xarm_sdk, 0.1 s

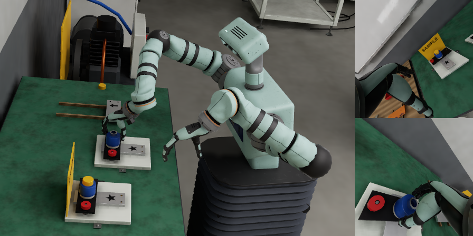R 557 -37 81, 0 0 -100, 77 -64 0, 61, tips 13 3 105, 18 76 106, 3 76 105. L 438 400 291, 0 0 -100, -100 0 0, 81, tips 13 10 103, 18 -89 104, 3 -90 105. Base. Camera 844 1564 1121, -27 -82 -50, -96 23 13
right.set_servo_cartesian([556.7, -36.6, 80.8, -180.0, 0.1, 49.9])
right.set_gripper_position(639)
right.move_thumb(12.7, 2.8, 104.7)
right.move_index(18.2, 76.0, 105.6)
right.move_middle(2.9, 75.9, 105.1)
left.set_servo_cartesian([437.6, 399.7, 291.0, -179.9, -0.1, -89.9])
left.set_gripper_position(850)
left.move_thumb(12.7, 10.3, 103.3)
left.move_index(17.8, -89.0, 104.3)
left.move_middle(3.4, -89.5, 105.2)
base.move(0.0, 0.0, 0.0)

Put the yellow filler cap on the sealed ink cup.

right.set_servo_cartesian([556.2, -49.5, 113.3, -180.0, 0.2, 49.4])
right.set_gripper_position(640)
right.move_thumb(12.5, 2.8, 104.6)
right.move_index(18.2, 76.2, 105.6)
right.move_middle(2.9, 76.1, 105.1)
left.set_servo_cartesian([437.3, 399.9, 291.2, -179.9, -0.1, -89.9])
base.move(-0.1, 0.0, 0.0)
